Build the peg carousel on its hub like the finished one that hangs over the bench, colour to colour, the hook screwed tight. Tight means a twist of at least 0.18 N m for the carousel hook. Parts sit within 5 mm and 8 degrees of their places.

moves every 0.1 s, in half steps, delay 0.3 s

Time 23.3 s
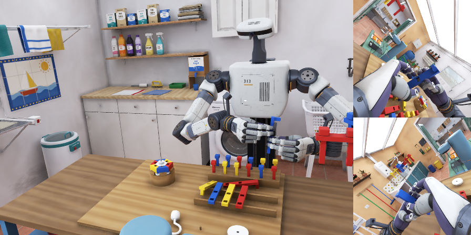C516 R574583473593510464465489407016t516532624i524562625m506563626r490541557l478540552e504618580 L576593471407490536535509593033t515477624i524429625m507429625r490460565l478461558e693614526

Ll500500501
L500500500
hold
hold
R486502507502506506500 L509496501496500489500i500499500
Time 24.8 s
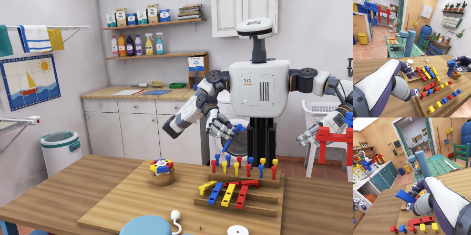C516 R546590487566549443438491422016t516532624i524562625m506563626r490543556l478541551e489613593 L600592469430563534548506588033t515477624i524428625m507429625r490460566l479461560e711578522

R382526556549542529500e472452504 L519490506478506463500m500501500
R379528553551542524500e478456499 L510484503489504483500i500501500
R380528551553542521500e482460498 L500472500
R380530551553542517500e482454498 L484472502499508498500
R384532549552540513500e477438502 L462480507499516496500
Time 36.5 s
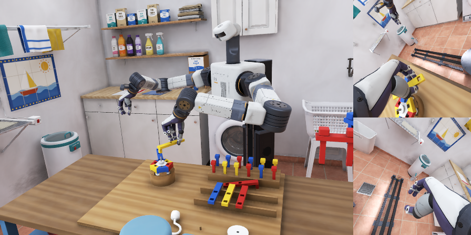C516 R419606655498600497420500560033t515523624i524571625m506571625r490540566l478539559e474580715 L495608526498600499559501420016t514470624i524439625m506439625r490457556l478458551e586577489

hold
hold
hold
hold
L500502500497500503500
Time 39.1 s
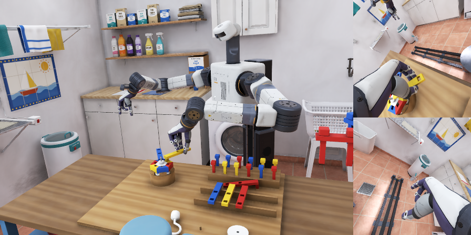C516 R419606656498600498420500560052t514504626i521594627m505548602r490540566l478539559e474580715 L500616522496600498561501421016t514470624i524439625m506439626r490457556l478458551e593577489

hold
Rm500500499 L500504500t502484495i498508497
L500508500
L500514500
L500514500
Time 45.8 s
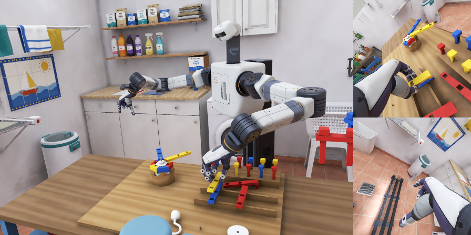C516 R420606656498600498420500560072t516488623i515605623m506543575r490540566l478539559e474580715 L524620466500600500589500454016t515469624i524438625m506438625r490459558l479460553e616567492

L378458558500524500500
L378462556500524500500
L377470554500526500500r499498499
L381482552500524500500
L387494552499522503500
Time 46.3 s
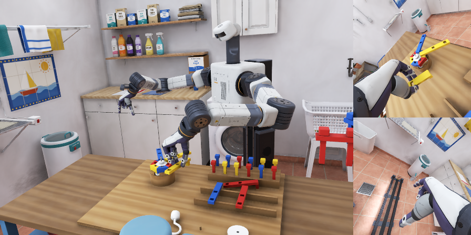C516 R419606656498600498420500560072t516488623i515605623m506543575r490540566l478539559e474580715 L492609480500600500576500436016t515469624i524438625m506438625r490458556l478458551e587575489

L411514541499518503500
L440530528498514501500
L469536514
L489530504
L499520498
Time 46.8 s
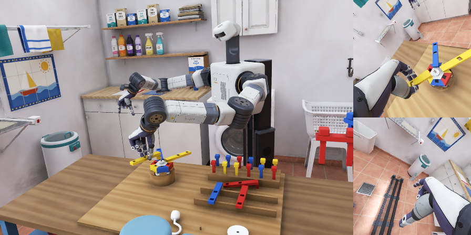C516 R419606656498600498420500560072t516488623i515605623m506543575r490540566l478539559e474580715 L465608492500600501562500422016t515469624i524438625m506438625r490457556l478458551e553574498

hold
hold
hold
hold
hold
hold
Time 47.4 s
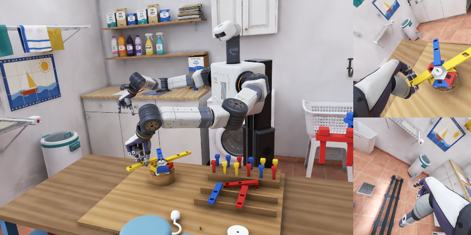C516 R419606656498600498420500560072t516488623i515605623m506543575r490540566l478539559e474580715 L462613493500600500561500421016t515469624i524438625m506438625r490457556l478458551e548576501

L502500499503502501500
L504502499505502502500
L503504497e504500499
L501506497e501494497
L499506498
L500506500
L501506502
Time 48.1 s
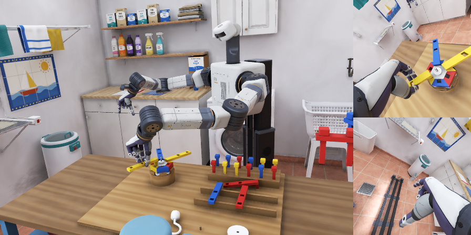C516 R419606656498600498420500560072t516488623i515605623m506543575r490540566l478539559e474580715 L463614493499600502560503420016t515469624i524438625m506438625r490457556l478458551e549576501

L501504502
L501502502
L500502500
hold
hold
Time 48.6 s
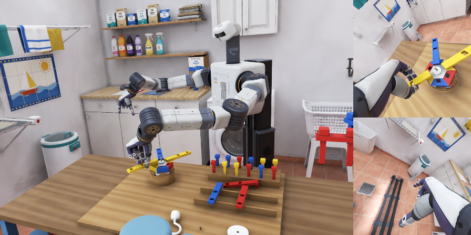C516 R419606656498600498420500560072t516488623i515605623m506543575r490540566l478539559e474580715 L463615493499600502560503420016t515469624i524438625m506438625r490457556l478458551e549576501

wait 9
Lt500483495i498509497m500508497
hold
hold
hold
hold
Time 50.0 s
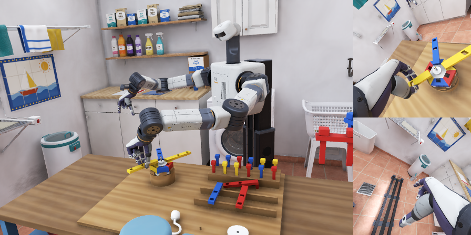C516 R419606656498600498420500560072t516488623i515605623m506543575r490540566l478539559e474580715 L462615493499600502560503420016t515469624i524438625m506438625r490457556l478458551e549576501

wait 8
L500504500
L500508500
L500514500
L500516500
L500514500
L500508500t501487496i499507498m499506498
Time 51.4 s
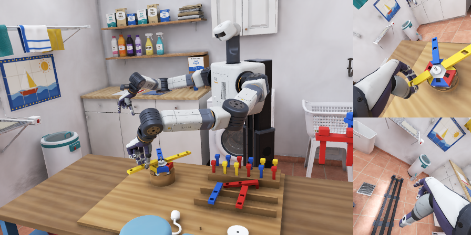C516 R419606656498600498420500560072t516488623i515605623m506543575r490540566l478539559e474580715 L462616493499600502561503420016t515469624i523438625m507438626r490457556l478458551e549576501

L500504500t500496499i500502499m500502499
Lt500501500i500499500m500499500
Lt500503500i500497500m500497500
Lt500505500i500495500m500495500
Lt500505500i500495500m500494500r500502504l501502502
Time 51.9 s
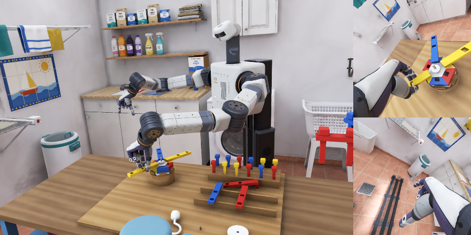C516 R419606656498600498420500560072t516488623i515605623m506543575r490540566l478539559e474580715 L463619493499600502561503420017t515470624i524438625m506438626r490457556l478458551e549578501

Lt500502500m500496500r500501503l500501503
Li500499500m500499500r500502507l501502506
Lr500501504l500500504
Lr500500504l500500502
L500498500t500502500i500498500m500498500r500500502l500500502
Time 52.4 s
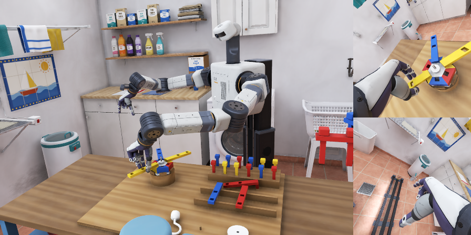C516 R419606656498600498420500560072t516488623i515605623m506543575r490540566l478539559e474580715 L463619493499600502560503420029t515475624i524432625m507431626r490458558l478460553e549578501

L500484500r500500502
L502472499i500498500r500500502
L513472495500498500500l501500501
L530482489500496500500r500501501
L562494473500490500500
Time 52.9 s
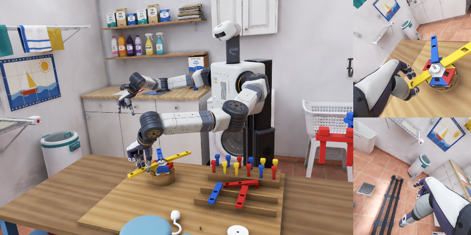C516 R419606656498600498420500560072t516488623i515605623m506543575r490540566l478539559e474580715 L462618493499600502560503420031t515476624i524430625m507430626r490459564l478460558e549577501

L591502458500484500500
L615506447500478500500
L625504446500476500500
L626504447499478498500e634486476
L625504446499478498500e632478488
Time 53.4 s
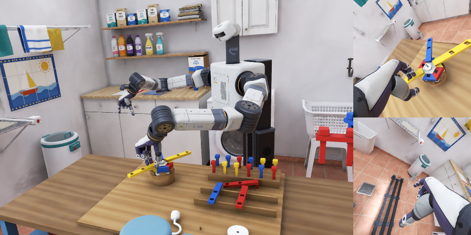C516 R419606656498600497420500560072t516488623i515605623m506543575r490540566l478539559e474580715 L474614488499600502566502425032t515477624i524429625m507429626r490460566l479460559e563578494

L625506446501478497500e625468497
L627506445502476499500
L625506446500476500500
L625506446499478498500
L621506447499478498500
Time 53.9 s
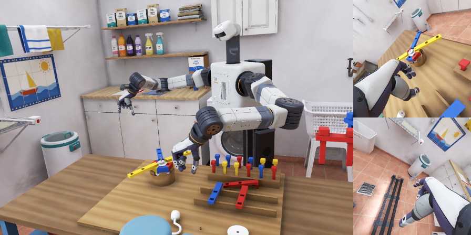C516 R419606656498600497420500560072t516488623i515605623m506543575r490540566l478539559e474580715 L507615474499600501580501440032t515477624i524429625m507429626r490460566l479460559e598574489

L612508450499480498500
L586518462499484498500
L559530474502490499500
L529536485502494499500
L510532492
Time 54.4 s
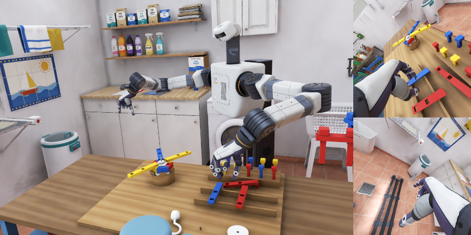C516 R419606656498600497420500560072t516488623i515605623m506543575r490540566l478539559e474580715 L538617460500600500590500457032t515477624i524429625m507429626r490460566l479460559e623563495

L500520500
hold
hold
hold
hold
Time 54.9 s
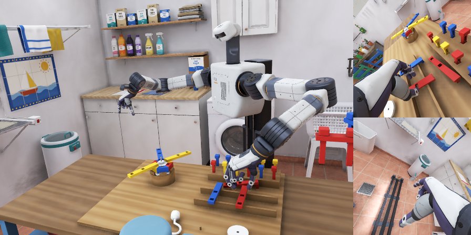C516 R419606656498600498420500560072t516488623i515605623m506543575r490540566l478539559e474580715 L546624456500600501593500462032t515477624i524429625m507429626r490460566l479460559e627561496

hold
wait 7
L500508500
L500518500499500498500
L500530500
L501536497t500495500i500505500m500506500
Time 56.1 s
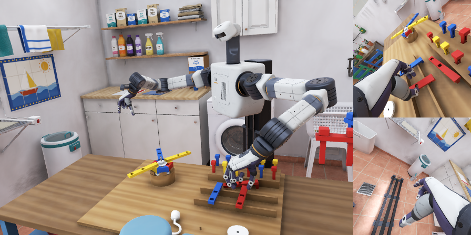C516 R419606656498600498420500560072t516488623i515605623m506543575r490540566l478539559e474580715 L546624456500600501593500462032t515477624i524429625m507429626r490460566l479460559e627561496

L502534499
L500526500t500495500i500505500m500506500
L498514501t500495500i500505500m500506500
Lt500496500i500505500m500506500
Lt500501500i500506500m500501499
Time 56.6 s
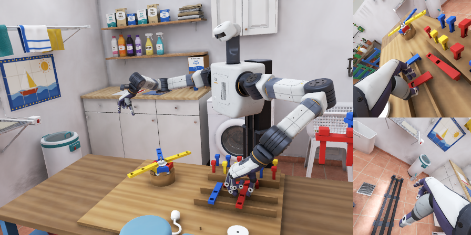C516 R419606656498600498420500560072t516488623i515605623m506543575r490540566l478539559e474580715 L547631456501600500593499462025t515473624i524433626m507434626r490460566l479460559e625562496

Lt500498500i500501500m500503499
Lt501490498i499503499m499505498r500500499
L502498499t502483495i499505498m499508497r500500497l500500497
L500484500t502480493i499508497m499509496
L495466504500498500500t502482494r500500497
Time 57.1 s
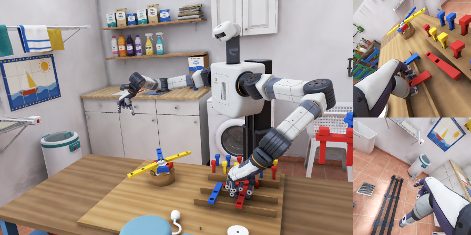C516 R419606656498600497420500560072t516488623i515605623m506543575r490540566l478539559e474580715 L546633456501600500593499462019t515472625i524439626m507438626r490460566l479460559e625562495

L480454516500484500500t501482494i499510497m500510496r500500497l501499498
L462454531500466500500l501499498
L448464543500452500500i498509497r500500497l501499498
L438474551500446500500
L432480553500442500500r500499497l500500498
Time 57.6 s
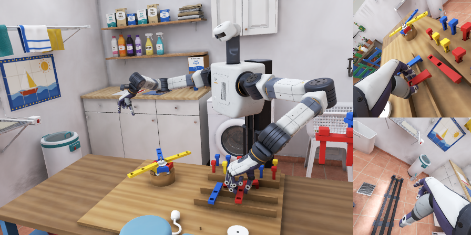C516 R419606655498600498420500560072t516488623i515605623m506543575r490540566l478539559e474580715 L545627457501600500594499466016t515469624i524438625m506439626r490460562l479460556e627561496

L434482552501442502500
L436482551501444502500r500499498l500500498
L438482553501444502500
L433482555500440500500
L423478558500432500500r500499499l500499499
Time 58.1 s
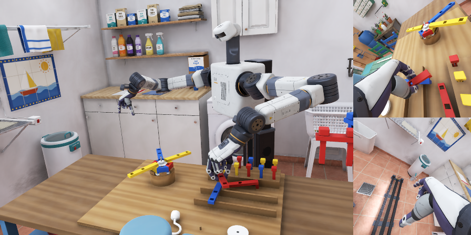C516 R419606656498600498420500560072t516488623i515605623m506543575r490540566l478539559e474580715 L529620470501600500599499512016t515469624i523438625m507439626r490459558l479459553e629557497

L416476561500426500500
L413476564498422501500e352594475
L410474567498420501500r499499499e319586490
L425478557498434501500
L449490542499454498500
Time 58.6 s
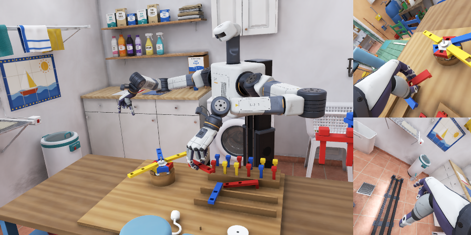C516 R419606656498600498420500560072t516488623i515605623m506543575r490540566l478539559e474580715 L511615485501600501578499563016t515469624i523438625m507439626r490458556l478458551e613570491

L476506522499476498500
L494516507
L502514499
hold
L500502500
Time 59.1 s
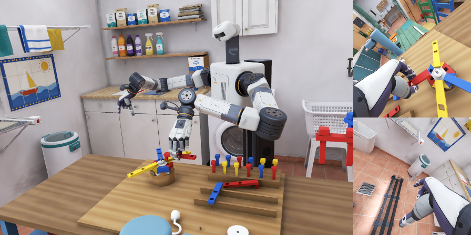C516 R419606656498600498420500560072t516488623i515605623m506543575r490540566l478539559e474580715 L495611497500600500538500592016t515469624i523438625m507439626r490457556l478458551e580585491

hold
hold
hold
hold
hold
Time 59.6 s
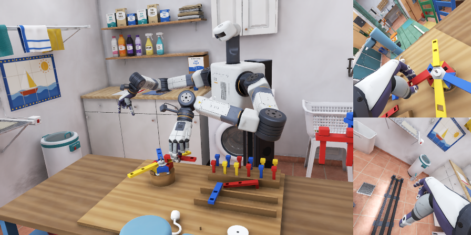C516 R419606656498600498420500560072t516488623i515605623m506543575r490540566l478539559e474580715 L495613497500600500538500592016t515469624i523438625m507439626r490457556l478458551e580585491

L503502501498500501500
L505506502494502500500
L505510502
L503512501
L500510500
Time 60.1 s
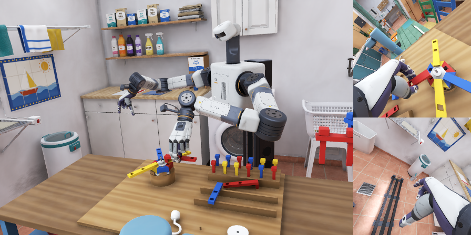C516 R419606656498600498420500560072t516488623i515605623m506543575r490540566l478539559e474580715 L495614497500600499538501592016t515469624i523438625m507439626r490457556l478458551e581585491

L500506500
L500504500
L497504499
hold
L500502500
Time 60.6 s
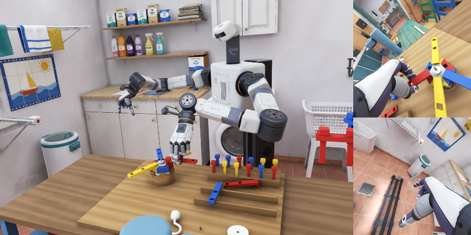C516 R419606656498600498420500560072t516488623i515605623m506543575r490540566l478539559e474580715 L496616497500600497539503592016t515469624i523438625m507439626r490457556l478458551e582586491

hold
hold
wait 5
L500506500
L500510500
L500514500
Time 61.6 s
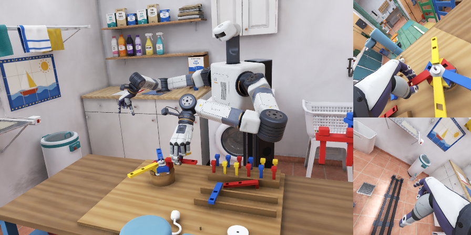C516 R419606656498600498420500560072t516488623i515605623m506543575r490540566l478539559e474580715 L496617497500600497539503592016t515469624i523438625m507439626r490457556l478458551e582586492

L500516500
L500514500
L500508500t501487496i499507498m499508497
Lt500495499i500502499m500503499
Lt500501500i500499500m500499500
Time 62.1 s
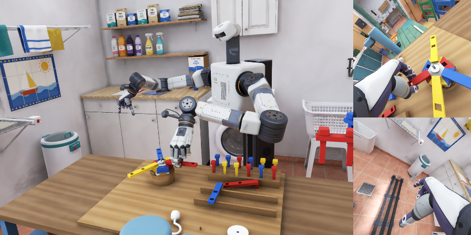C516 R419606656498600498420500560072t516488623i515605623m506543575r490540566l478539559e474580715 L496620497500600497539502592016t515469624i523438625m507439626r490457556l478458551e582587492

L500500500t500503500i500497500m500497500
Lt500504500i500495500m500495500
Lt500508500i500492500m500490499r500500503l500502504
Lt500505500i500494500m500493499r500501503l500501503
Lr500502507l501502506
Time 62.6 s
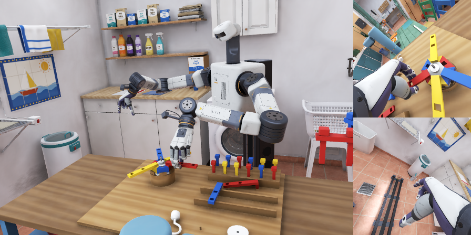C516 R419606656498600498420500560072t516488623i515605623m506543575r490540566l478539559e474580715 L496620497500600497539503592021t515472624i523436625m507436626r490457556l478458551e582588492

Lr500501504l501500503
Ll500500503
Lm500501500r500500502l500500502
Lt501499500
L500498500r500500502
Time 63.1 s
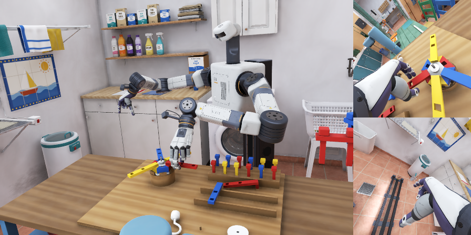C516 R419606656498600498420500560072t516488623i515605623m506543575r490540566l478539559e474580715 L496620497500600497539503592034t514478624i523429625m507429625r490459562l478460556e582588492

L500486500r500500502l501500501
L502470499498502501500
L508456493498510501500
L517454483500524500500
L532474465502548499500
L547498449504570499500l500501501
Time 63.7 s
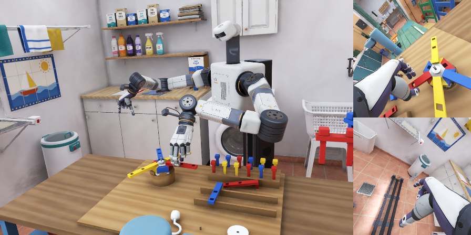C516 R419606656498600498420500560072t516488623i515605623m506543575r490540566l478539559e474580715 L496616497499600497540503592033t515477624i523429625m507429625r490459565l479460559e582587492

L557510441504582499500r500501501
L557510441503582501500
L553510442501578502500
L546510447500572500500
L545510447502568499500
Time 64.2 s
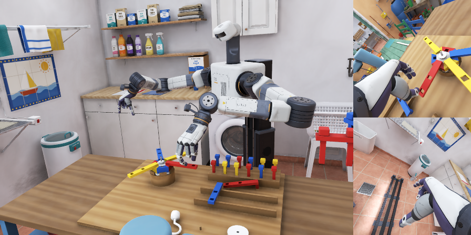C516 R419606655498600497420500560072t516488623i515605623m506543575r490540566l478539559e474580715 L505613488500600499576501564033t515477624i523429625m507429625r490460566l478461560e605575490

L545512447502568499500
L546512447500570500500
L544514452500568500500
L535524462500558500500
L525536474500542500500
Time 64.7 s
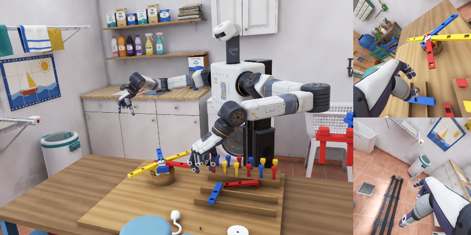C516 R419606656498600497420500560072t516488623i515605623m506543575r490540566l478539559e474580715 L519615472500600500600500499033t515477624i523429625m507429625r490460566l478461560e620564493

L512538487500524500500
L504528494
L502516499
hold
hold
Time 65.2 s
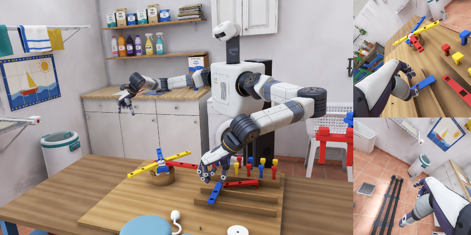C516 R419606656498600498420500560072t516488623i515605623m506543575r490540566l478539559e474580715 L525623465499600500592501462033t515477624i523429625m507429625r490460566l478461560e617568492

hold
hold
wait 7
L500508500
L500518500499500498500
L500530500
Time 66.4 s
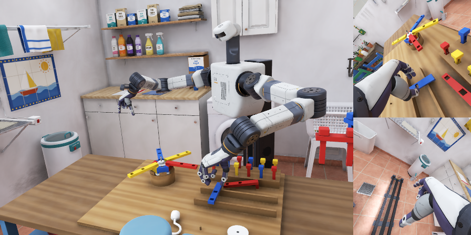C516 R419606656498600498420500560072t516488623i515605623m506543575r490540566l478539559e474580715 L526624465500600500593500462033t515477624i523429625m507429625r490460566l478461560e617568492

L499536498t500495500i500505500m500504500
L499536498
L500528500t500495500i500505500m500504500
L500514500t500496500i500505500m500504500
Lt500496500i500505500m500504500
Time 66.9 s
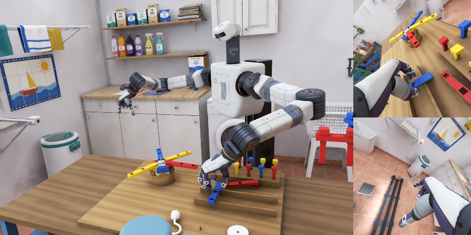C516 R419606656498600498420500560072t516488623i515605623m506543575r490540566l478539559e474580715 L526630465501600500593499462028t515475624i524432625m507432625r490460566l478461560e616569492

Lt500496500i500505500m500504500
Lt500501500i500501500m500505500
Lt500497499i500503499m500501500
L500498500t501489497i499505498m500503498r500499498l501499498
L500484500t501482495i499508498m499505498r500500497
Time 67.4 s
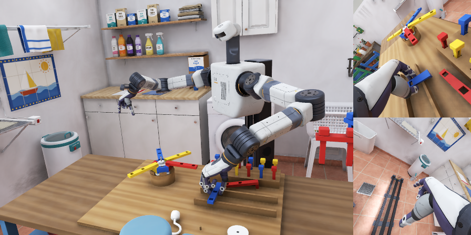C516 R419606656498600498420500560072t516488623i515605623m506543575r490540566l478539559e474580715 L526633465500600500593500462018t515471625i524438626m507437625r490460566l478461560e616570492

L494466502t502481494i499509497m499507497l501500497
L478444510500494500500r500500497l501500497
L456428520500486500500i498510497m500508497r500500497
L428418535500476500500r500500497l501500498
L404416546500468500500r500500497l500500498e451516488
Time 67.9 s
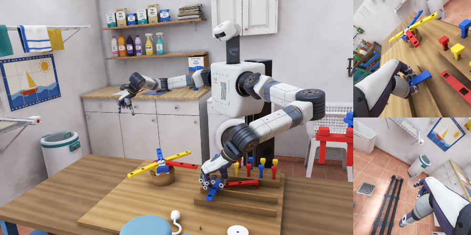C516 R419606656498600498420500560072t516488623i515605623m506543575r490540566l478539559e474580715 L525628465500600500593500462016t515469624i524438626m506437625r490460564l479461557e616569492

L387426552500462500500
L381446554500460500500t502483495r500499497l500500498
L384470555501460502500
L393490550501464502500r500499498l500499498
L416516539501472502500
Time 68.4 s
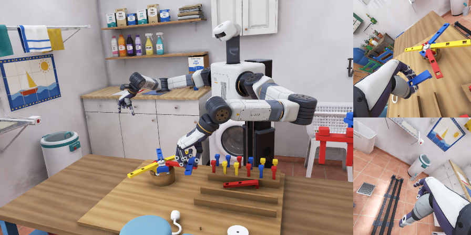C516 R419606656498600498420500560072t516488623i515605623m506543575r490540566l478539559e474580715 L506610474501600500599499484016t515469624i524438626m507437625r490460560l479461554e606573490

L444534527500480500500
L473538512500488500500r500499499l500499499
L491530503
L500516500
L502506499r499498499l500499500
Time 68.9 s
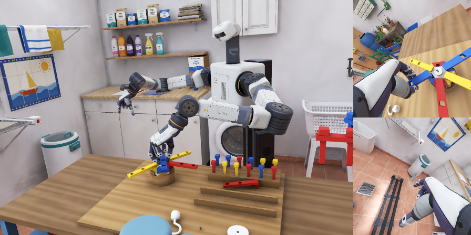C516 R419606656498600498420500560072t516488623i515605623m506543575r490540566l478539559e474580715 L480610486501600501599499513016t515469624i524438626m507438625r490459557l478460552e585579490

hold
hold
hold
hold
hold
hold
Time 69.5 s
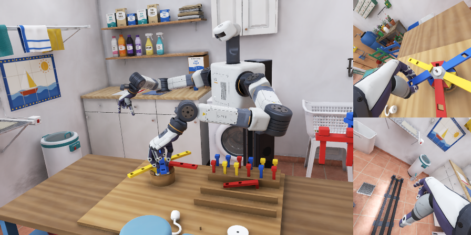C516 R419606656498600498420500560072t516488623i515605623m506543575r490540566l478539559e474580715 L480614486500600500599500514016t515469624i524438626m507438625r489457556l478458551e585581490

L502502499501498504500
L504504499500496506500
L504508499
L500510500501498502500
L500510500
L500506500
L500504500
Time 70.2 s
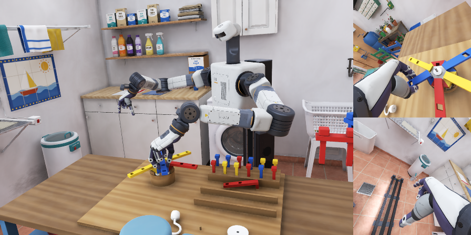C516 R419606656498600498420500560072t516488623i515605623m506543575r490540566l478539559e474580715 L481615485497600501599503516016t515469624i524438626m507438625r489457556l478458551e587581490

L498504501
hold
L500502500
hold
hold
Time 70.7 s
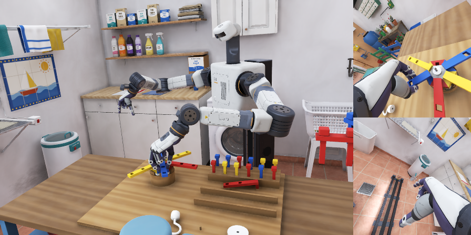C516 R419606656498600498420500560072t516488623i515605623m506543575r490540566l478539559e474580715 L480616485497600501599503516016t515469624i524438626m507438625r489457556l478458551e587582490

L500500500
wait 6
Lt503483495m499508496
hold
hold
hold
hold
